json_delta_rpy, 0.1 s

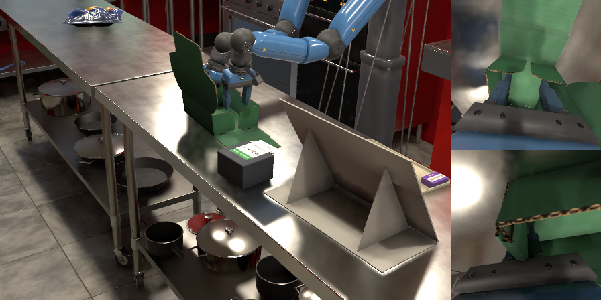R 619 -128 994, 41 -3 -91, 8 100 0, 14. L 625 109 1071, -3 -21 -98, 100 -7 -2, 58. Base. Camera 1586 1641 1801, -46 -77 -44, -86 52 0

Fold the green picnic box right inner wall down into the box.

{"right": {"position": {"x": 0.6, "y": 0.8, "z": 6.4}, "rotation": {"roll": 0.0, "pitch": 0.2, "yaw": -0.2}, "grip": 0.13}, "base": {"forward": 0.0, "left": 0.1, "turn_left": 0.0}}
